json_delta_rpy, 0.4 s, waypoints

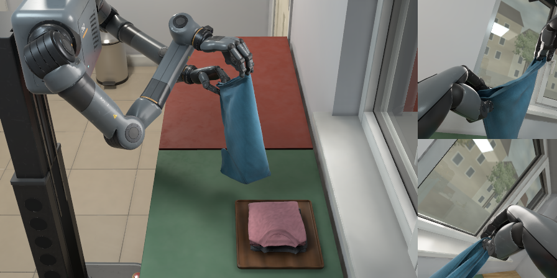R 568 -68 488, 53 -36 -77, 64 -42 64, 0, tips 16 46 120, 24 58 125, 6 59 124, -13 54 121. L 500 95 325, 42 -85 -33, -84 -23 -50, 0, tips 17 -43 121, 24 -57 124, 6 -55 123, -13 -51 121. Base. Camera 507 -1435 1224, -3 81 -58, 100 2 -1

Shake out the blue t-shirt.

{"right": {"position": {"x": -2.3, "y": 11.8, "z": -6.1}, "rotation": {"roll": 0.6, "pitch": 0.7, "yaw": 1.8}, "thumb": {"thumb_x": 4.1, "thumb_y": 17.4, "thumb_z": -8.3}, "index": {"index_x": -1.0, "index_y": -14.8, "index_z": -5.9}, "middle": {"middle_x": 0.0, "middle_y": -6.1, "middle_z": -2.7}, "ring": {"ring_x": -0.1, "ring_y": -0.1, "ring_z": 0.0}}, "left": {"position": {"x": 10.4, "y": 35.6, "z": 17.6}, "rotation": {"roll": 15.2, "pitch": -8.0, "yaw": -6.9}, "thumb": {"thumb_x": 3.0, "thumb_y": -18.7, "thumb_z": -8.7}, "index": {"index_x": -1.0, "index_y": 14.8, "index_z": -6.1}, "middle": {"middle_x": 0.0, "middle_y": 4.6, "middle_z": -2.4}, "ring": {"ring_x": -0.1, "ring_y": 0.0, "ring_z": 0.0}}}
